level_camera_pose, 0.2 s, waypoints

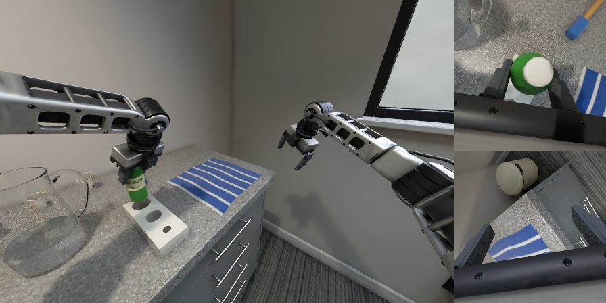R 253 260 563, -15 91 39, 36 42 -83, 110. L -270 230 376, -51 83 23, 41 0 91, 49. Base. Head -21 23. Camera 667, 0 39 92, 100 0 0
R563565391485591539536542417110 L432558344449583523541500591049 B500500500 E500500

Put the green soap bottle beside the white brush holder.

L432558344449583523541500591039
